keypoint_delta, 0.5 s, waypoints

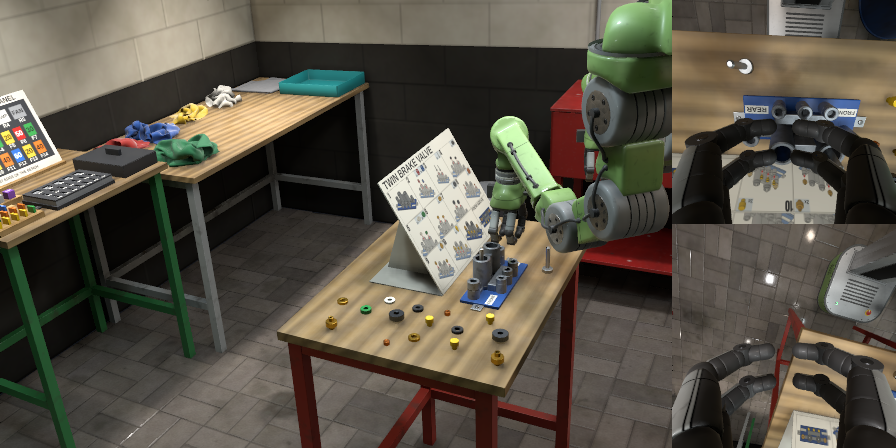R 618 755 1830, 0 100 0, -23 0 -97, 16, tips 19 -16 131, 18 16 131, -18 16 131, -18 -17 131. L 334 780 1560, -1 100 -1, -48 -1 -88, 15, tips 18 15 131, 18 -15 130, -18 -15 130, -18 15 130. Base. Camera 882, -4 41 91, 100 9 0

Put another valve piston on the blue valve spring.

R500500500t500500500i500500500m500501500r500500500 L581527529499500499504499506t500500499i500500500m500500500r500501500 B500500500
